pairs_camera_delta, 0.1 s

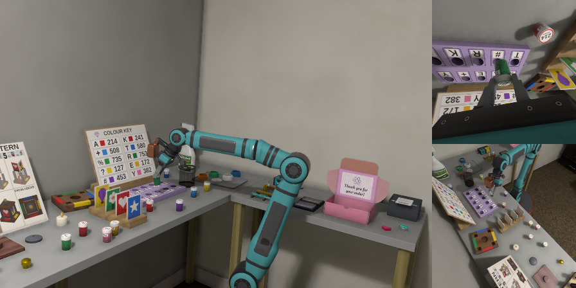R -285 148 1883, -52 81 27, -25 16 -95, 33. Camera 1609, 7 -98 -19

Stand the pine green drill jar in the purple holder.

position x=-3 y=+8 z=+53 rotation rx=+1.7 ry=+8.2 rz=+6.7 grip=-5
